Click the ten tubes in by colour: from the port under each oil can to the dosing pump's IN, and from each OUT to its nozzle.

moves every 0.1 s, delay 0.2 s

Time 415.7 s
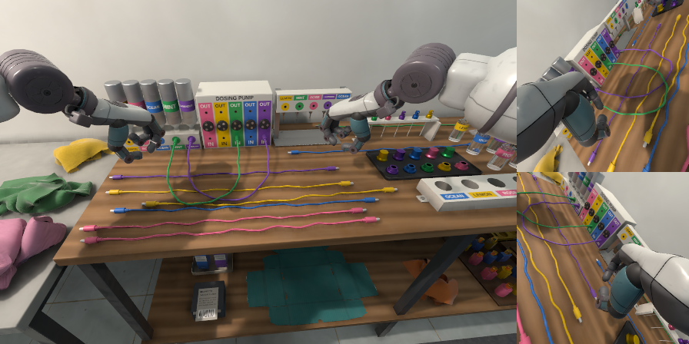C538 R561584386505599509442495582004t524541633i527576635m508554593e655533279 L428584374498600507450505413004t524460633i527424635m508446593e342534261 E495538

R549506484497516502500e519501465 L497505481498484499500
R548506484498516502500 L497506481498484499500
R545507485498517502500 L496508482498485499500
R540513486497516502500 L497513484497485499500
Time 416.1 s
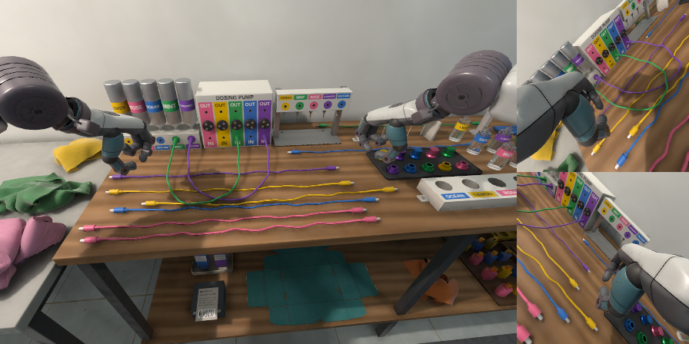C538 R581586379502600505464496593004t524541633i527576635m509554593e664535263 L426586366498600504472503404004t524460633i527424635m508446593e340534255 E495538

R534516490497515502500 L497516486497486499500
R523516493498511501500 L498516490498489499500
R514511495499507500500 L499511494499493499500
R506505498499504500500 L500505498
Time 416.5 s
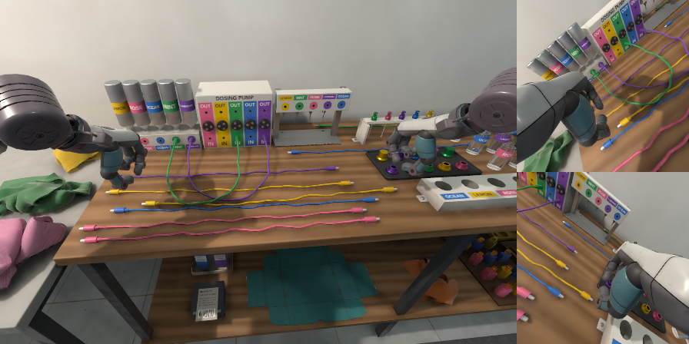C538 R595591374500600501484499599004t524541633i527576635m508554593e667536254 L425592360500600500490500401004t524460633i527424635m508446593e339536254 E495538

L500502499
hold
hold
hold
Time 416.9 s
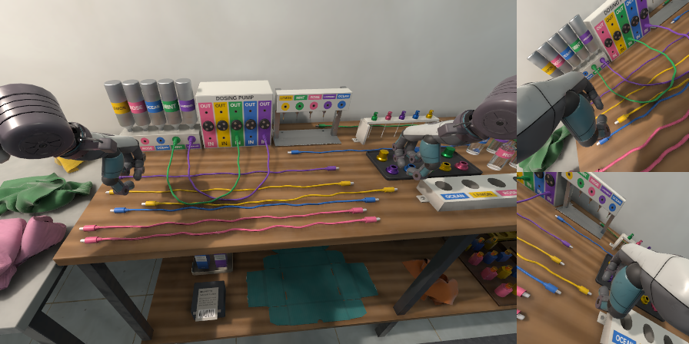C538 R597593373499600500489500599004t524541633i527576635m509554593e668537252 L425594359500600500494500400004t524460633i527424635m508446593e339537253 E495538

R493506498501500497500 L497508502497498504500t500503500i499497500
R485513497501501494500 L494518503494496508500e508497518
R478520497501503492500 L493527505492495510500
R475523498501503491500e489501526 L492530506492495511500i500499500
R478523497501502491500 L494528503494497508500
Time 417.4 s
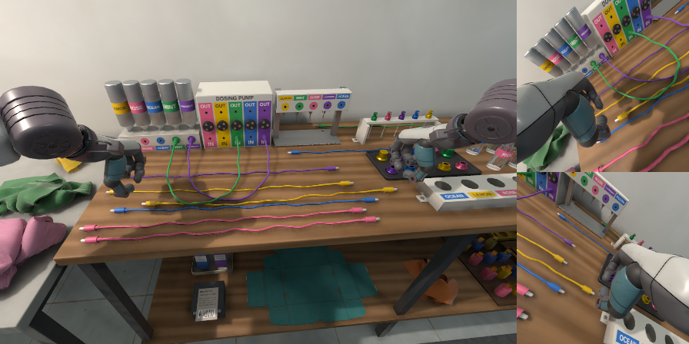C538 R594596372505600501490499599004t524541633i527576635m509554593e666538257 L423599360493600494498494400008t524462633i526422635m508446593e342536259 E495538

R483521497501501493500 L497521501
R491518498500501497500 L501514499
R497515499 L502508500
R500511500500500500500 L502505499
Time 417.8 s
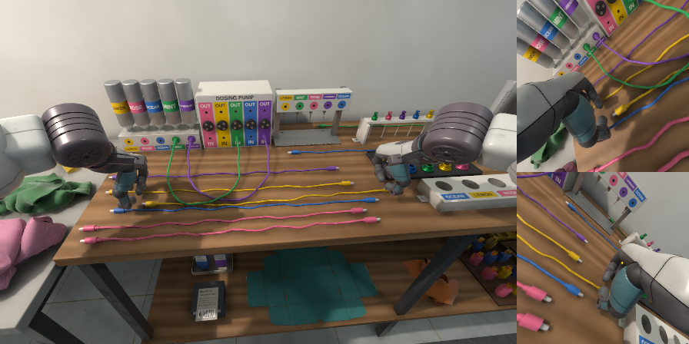C538 R586606371516599502493499600004t524541633i527576635m508554593e663539264 L421609360485598487502487401009t524463633i526421635m508446593e344539264 E495538

R500508500t500502500i500499500 L502503496
R500504500t500505500i500496500 L504503493499500500500
L506503491
Ri500496501 L511503493
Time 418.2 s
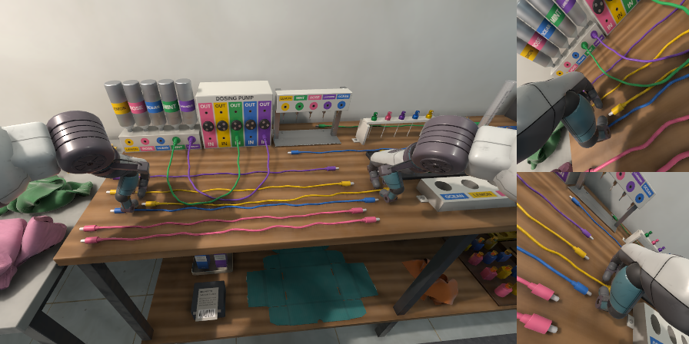C538 R585610372516599502493499600003t524541633i527576634m509554593e663540265 L422610360485598488503488401009t524463633i526420635m508446593e344539264 E495538

Rt500503500i500496501 L514503497
Ri500496501 L516503499
Rt500503500i500496501 L517503500e508499513
Rt500503500i500496501 L518503500e509499514
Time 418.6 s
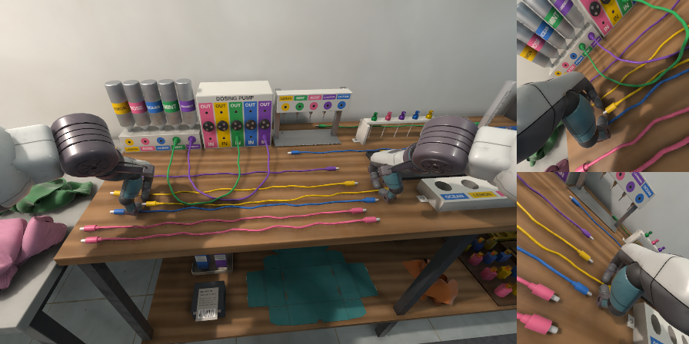C538 R585610372516599502493499600000t524546633i527571635m509554593e663540265 L426610358485598488503488401009t524463633i526421635m508446593e346540266 E495538

Rt500504500i501496501 L518503500e508499513
Rt500505500i501495500 L517503500e507500512
Rt500501499i500499500 L516504500
Rt500504497i500496498m500500499 L513504500
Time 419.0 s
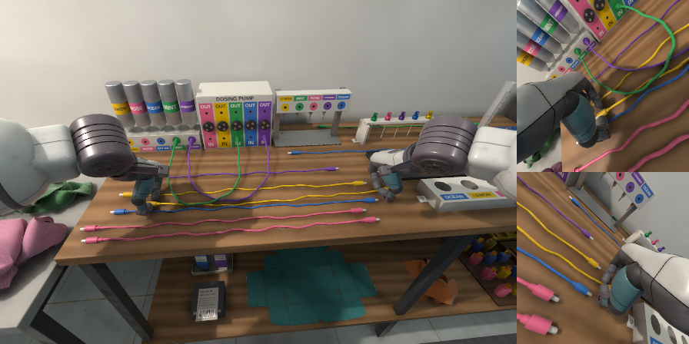C538 R585610372516599502493499600000t524547634i528568636m509554593e663540265 L433611358485598488503488401009t524463633i526421635m508446593e349540272 E495538

Rt500505497m500500498 L510505500i500499501
Rm500500497 L506505499
Ri501496499 Lt500498500i500500501
Rm500500498 Lt500495500i500504501
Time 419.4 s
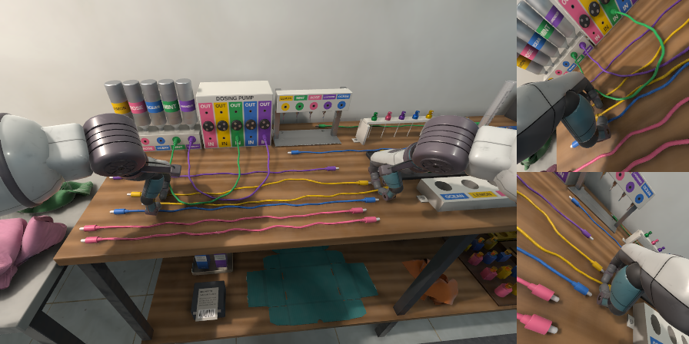C538 R585610372516599502493499600000t524548634i527568635m509554592e663540265 L437610358485598488503488401009t524463633i526422635m508446593e350540274 E495538

hold
Lt500496500
Li501505500
Rt500504498 Lt500498500i501505500
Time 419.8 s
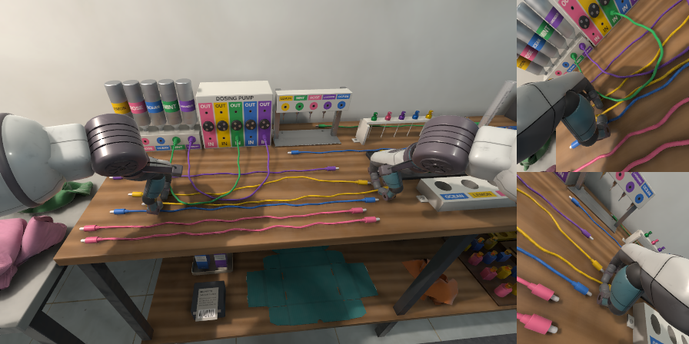C538 R585610372516599502493499600000t524548634i528568635m509555589e663540265 L437610358485598488503488401003t524459633i526423635m508446593e350540274 E495538

Lt500497500
Lt500497500i500505500
Lt500497500i500505500
Lt500497500
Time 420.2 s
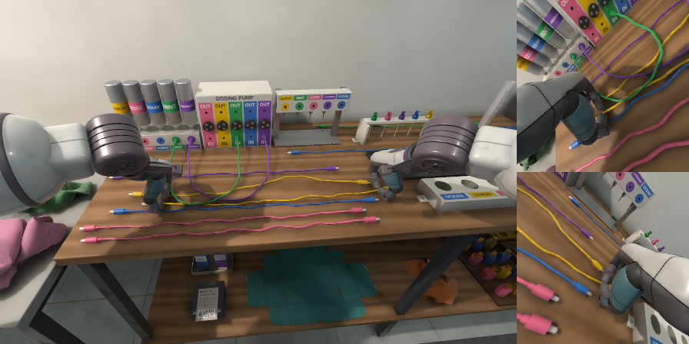C538 R585610372516599502493499600000t524548634i528568635m509555589e663540265 L437610358485598488503488401000t524456633i527427635m508446593e350540274 E495538

Lt500496500i501505500
hold
Lt500496500i500505500
Lt500496500i500499500
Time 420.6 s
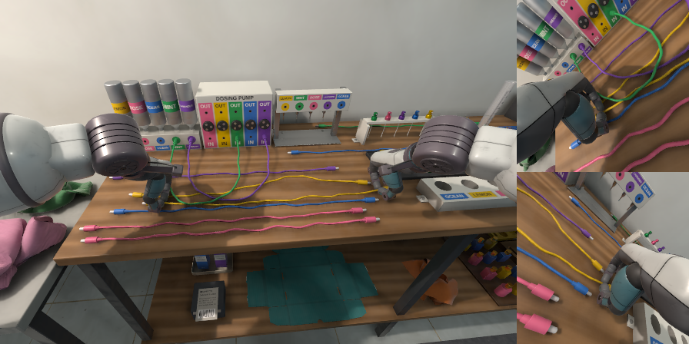C538 R585610372516599502493499600000t524548634i528568635m509555589e663540265 L437610358485598488503488401000t524452633i527431635m508446593e350540274 E495538

Lt500495500i500499500
Lt501496497i501505497m500500499
Lt502487491i503515492m500500496
Lt504479485i505524485
